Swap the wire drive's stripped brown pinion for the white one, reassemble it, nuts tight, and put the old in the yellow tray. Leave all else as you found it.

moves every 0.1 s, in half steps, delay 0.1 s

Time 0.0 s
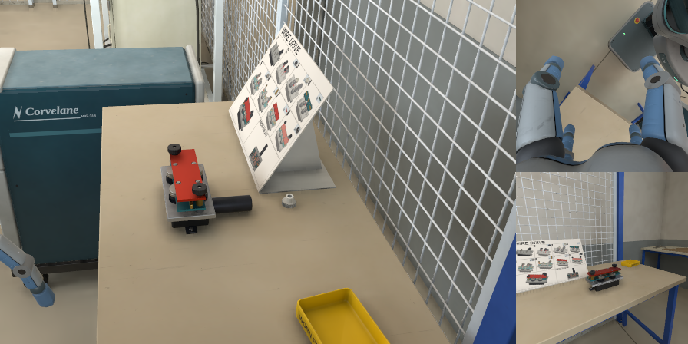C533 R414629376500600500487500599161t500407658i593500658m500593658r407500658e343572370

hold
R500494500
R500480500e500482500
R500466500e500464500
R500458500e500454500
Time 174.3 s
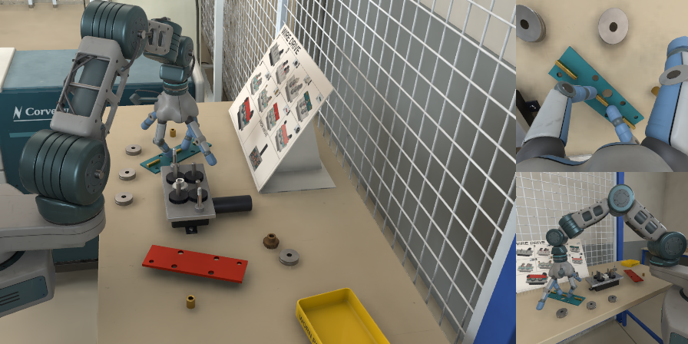C533 R454683563500600500565500576032t500475657i624500638m500525657r376500638e437585501

hold
Rt500499500
Rt500503498i500500501m500495497
Rt500507497i498500502m500490495r503500503
Rt500510496i493500506m500487494r507500506
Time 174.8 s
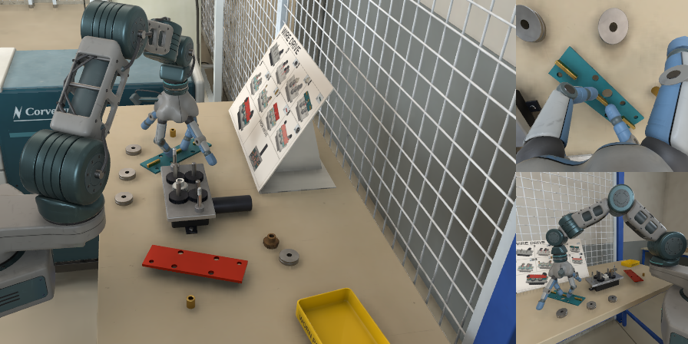C533 R454683563500600500565500576026t500477657i624500638m500521657r376500638e437585501

Rr507500506
Ri493500505r507500506
Ri493500505r507500505
Ri493500505r507500505
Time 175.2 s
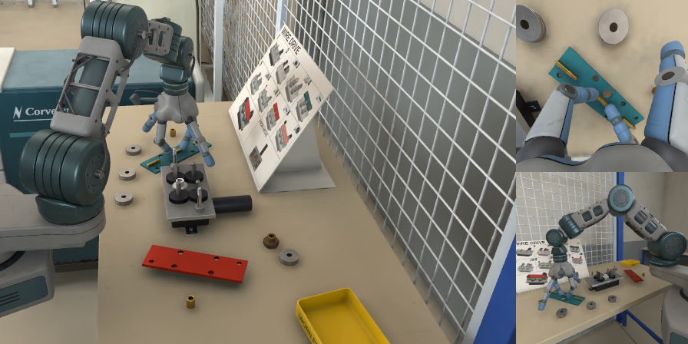C533 R454683563500600500565500576023t500479657i618500643m500521657r382500644e437586501

Ri493500505r507500505
R500498500i493500505r507500505
R500486500i493500504r507500504
R501468497i493500504r503500502
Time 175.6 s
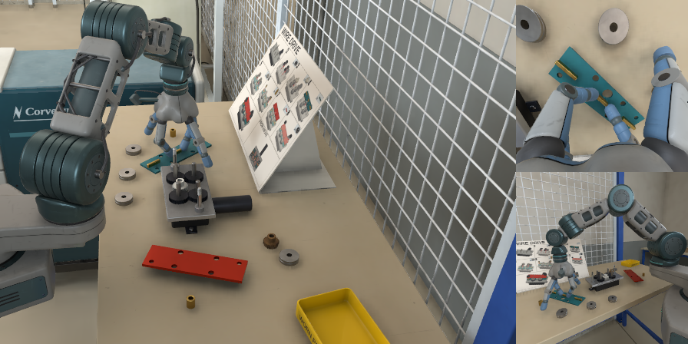C533 R454683563500600500565500576023t500479657i609500649m500521657r391500650e436585501

R502450492500496500500i492500504m500487494
R505434481500490500500r502500501
R508418467500484500500i494500503r501500500
R508410455500480500500
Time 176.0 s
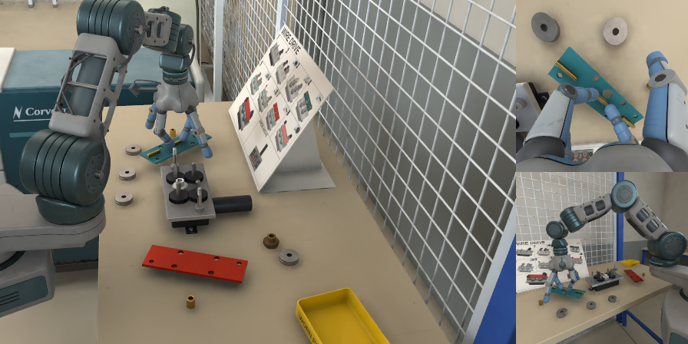C533 R455673561500600500562500578023t500479657i601500654m500521657r395500652e436581497

R509410453498478501500r501500501
R512428446498474501500r504500502
R515454435498468501500
R517476423500462500500t500507497r499500499
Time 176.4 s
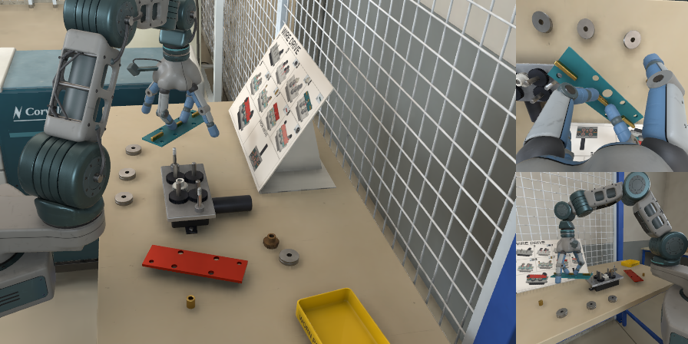C533 R457656551500600500548500587023t500479657i598500655m500521657r396500654e435574485

R518490420500462500500r501500500
R518498420498462501500
R518500420498462501500r503500501
R519500419498460501500r503500501
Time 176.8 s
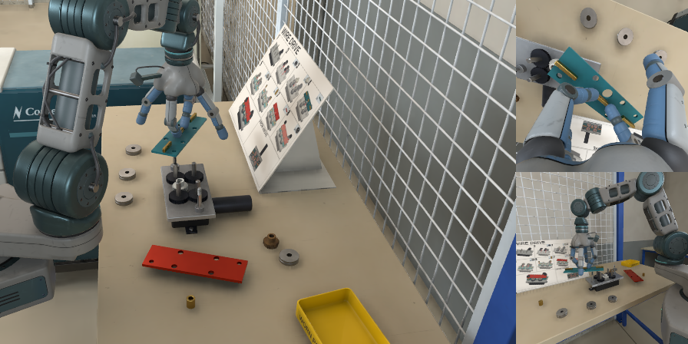C533 R460653537500600501526499597023t500479657i598500655m500521657r398500654e434569470

R519498419500460500500
R517500423497462499500
R515502428497466499500t500504499r501500501
R514504441498472501500
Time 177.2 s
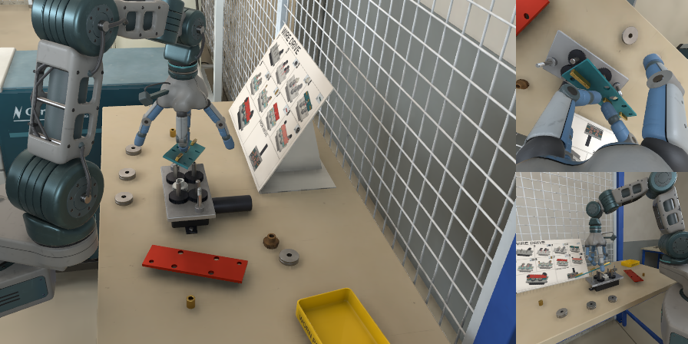C533 R465653518500600501494499600005t500486654i598500656m500510652r402500655e432566457

R509504460500482500500m500499500
R504504479500490500500t500501500m500498500
hold
R502502499t500501500
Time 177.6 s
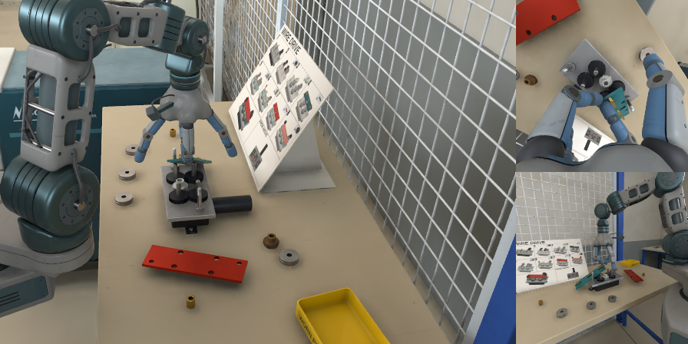C533 R467654509500600501479499598000t500488653i598500656m500508651r402500656e431565450

Rt500497504i527500482m500507506r473500482
R500500500m500506506
R500500500t500499503
Rt500503501m500499502
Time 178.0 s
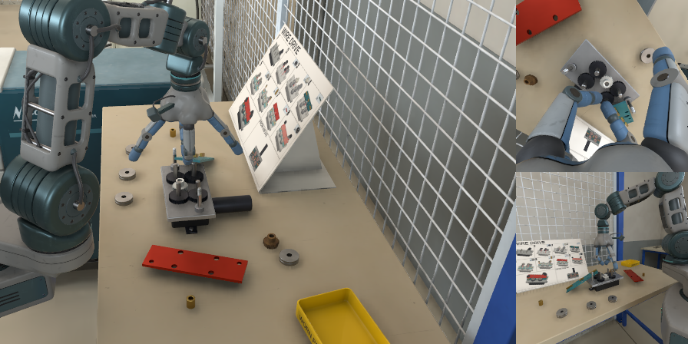C533 R467654509500600500478500598004t500487656i610500649m500510654r390500650e431565450

Rt500505500m500496501
Rt500505500
Rt500505500m500495500
Rt500503499i499500501m500496498
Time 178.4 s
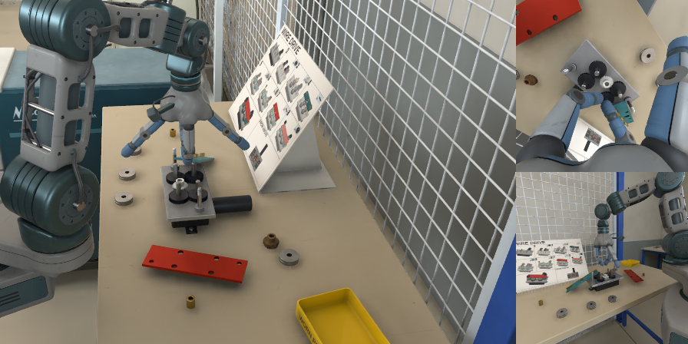C533 R467654509500600500479500598000t500490658i624500638m500510658r376500638e431565450

Rt500506497i496500504m500490495r502500502e504516491
Rt500507496i493500506m500489494r507500506
Rt500503498m500494497r507500506
Ri494500505r506500505
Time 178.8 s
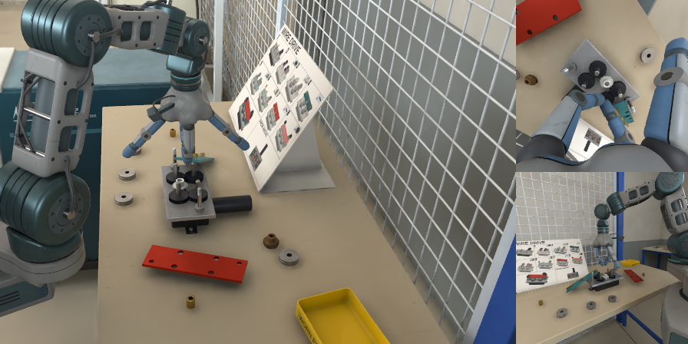C533 R467654508500600500479500598000t500493657i621500641m500507657r378500640e432567449

Ri494500505m500495498r505500504
Rt500503499i495500504r504500503
Ri498500501m500496498
Ri502500498m500496497
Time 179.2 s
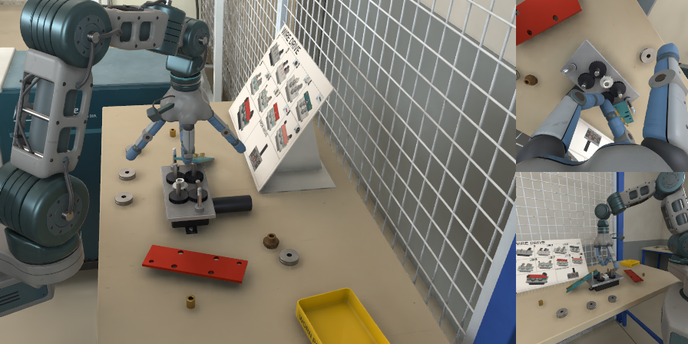C533 R467654509500600500479500598000t500492657i614500647m500508658r385500646e432567449

Rt500503498i501500499r502500501
Rt500502498i498500501e466614494
Rr502500501e459636497
Ri497500502e451638504
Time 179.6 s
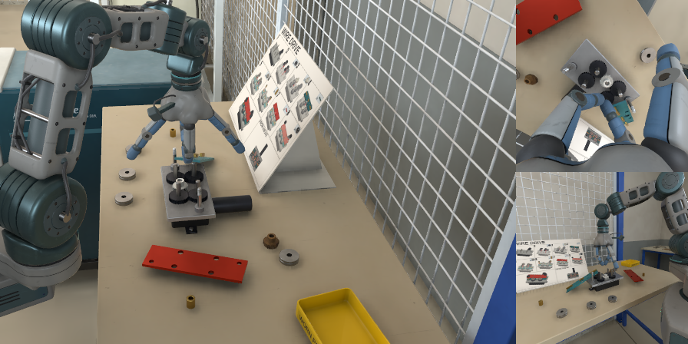C533 R467654509500600500478500598000t500493657i615500646m500508657r387500647e432570449

Rm500496498e456614512
Re470582513
hold
hold
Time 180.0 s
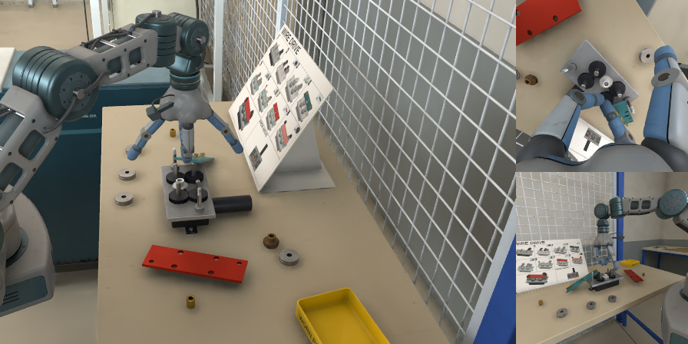C533 R467654509500600500479500598000t500492657i611500648m500508657r389500648e425591450

Rt500502499e507540503
R500500504t500501499m500497498
R502498515496504500500t500496500i504500497m500503499r496500497
R503496533489508497500t500487501i509500493m500513501r491500493e548582541
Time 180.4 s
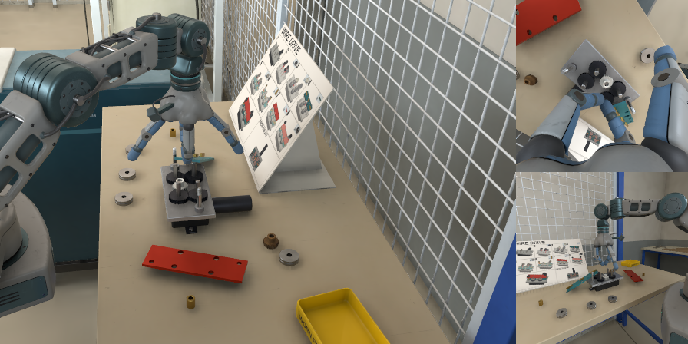C533 R467654509500600500479500598000t500492657i611500648m500508657r389500648e425592450

R504496558482512497500t500482501i511500491m500519501r490500492e570606575
R512498567473518493500r492500494e582586603
R510500587472522496500i505500496m500509500r495500496e571524616
R505502595473522497500t500498500r497500497e559498623
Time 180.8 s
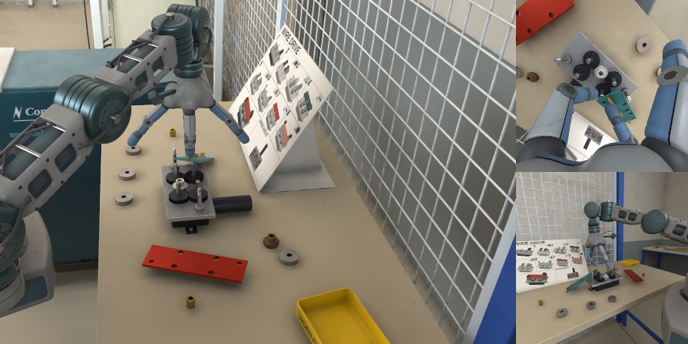C533 R468653519502599489487511599029t500475658i621500640m500523657r379500641e436606464

R503510591475520496500i502500499
R505520587474520499500e533506627
R504530581474518499500t500501500m500499500e526504626
R502534571474516499500e517510618
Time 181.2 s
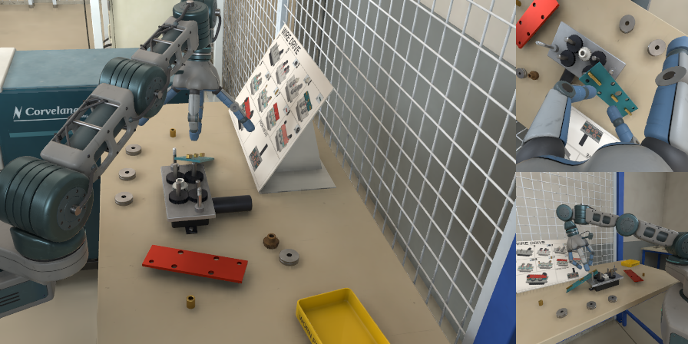C533 R469655537499595470503530595034t500473658i624500638m500526657r377500638e447607491

R500542544474512499500r500500501e508518588
R500546516477508500500e505524560
R501542495r499500500e506520522
R500530488496500500500e503510498
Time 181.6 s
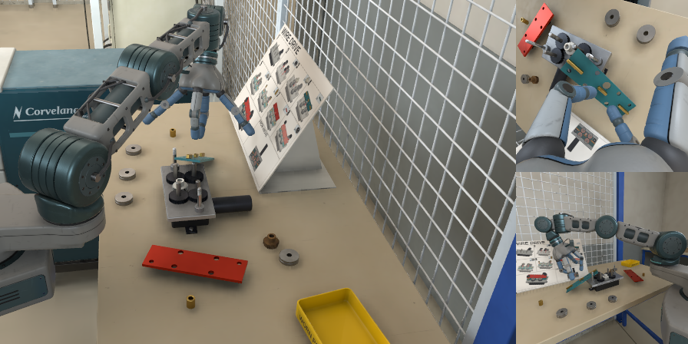C533 R469663547495588453511548587032t500474658i624500638m500525657r376500638e449609510

R498514489e502498492
hold
hold
hold
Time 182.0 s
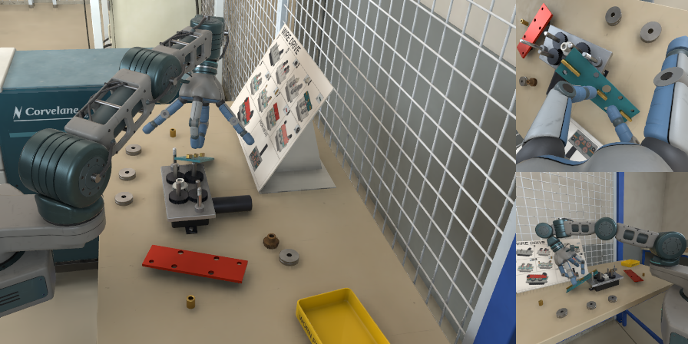C533 R469667545494587451511549586032t500474658i624500638m500525657r375500638e450610510

hold
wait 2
R500508493
R502516487
R501520486e505496488
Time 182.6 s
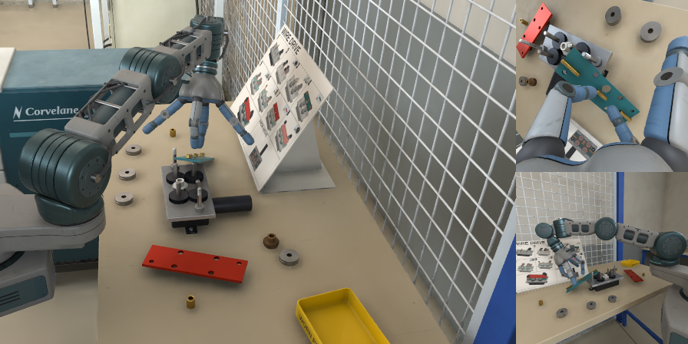C533 R469667545494587451511549586032t500474658i624500638m500525657r375500638e450611510

R498520489e502492487
R499514491
R501508495
R501504497
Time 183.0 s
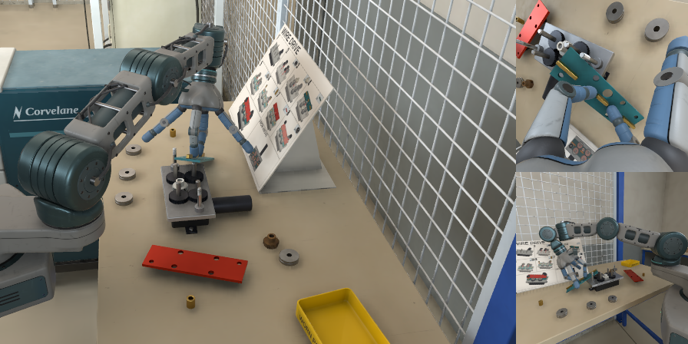C533 R469671542495587451511549586032t500474658i624500638m500525657r375500638e451610507

hold
Rt500505500m500496500
hold
Rt500505500m500496500
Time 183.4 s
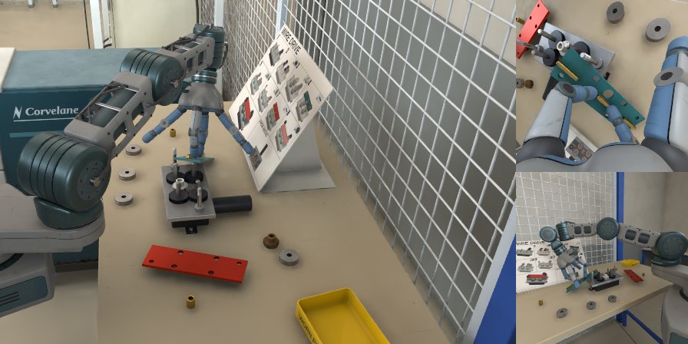C533 R469671542494587451511549586029t500477657i624500638m500524657r375500638e451610507

Rt500505500m500501500
Rt500503499m500495498r501500501
Rt500505497i497500503m500490495r504500503
Rt500507496i493500506m500484493r507500506
Ri493500506m500486494r507500506
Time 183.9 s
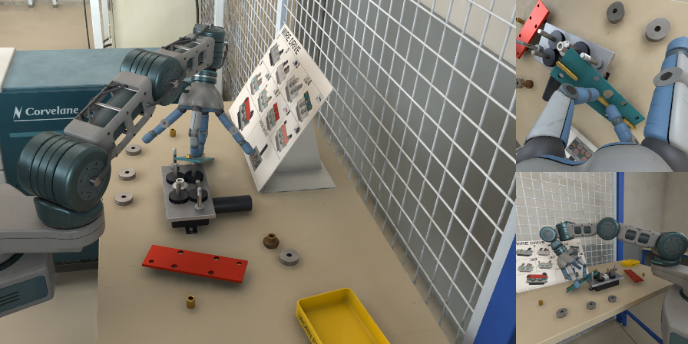C533 R469671542494587451511549586024t500480657i624500639m500523657r377500639e451610507

Ri493500506r507500505
Ri493500505r507500505
Ri493500505r507500505
Ri493500505r507500505
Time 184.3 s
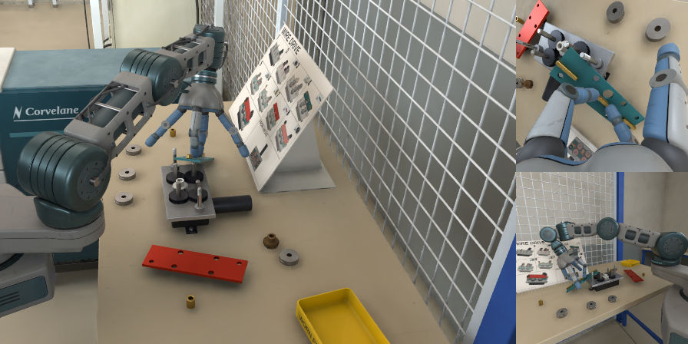C533 R469672542494587451511549586023t500480657i614500647m500522657r386500646e451610507

R500498500i493500505r507500505
R502494503i493500505r507500504
R503484505504500500500i496500502r507500504
R505476504509500499500t500508496i501500500r506500504
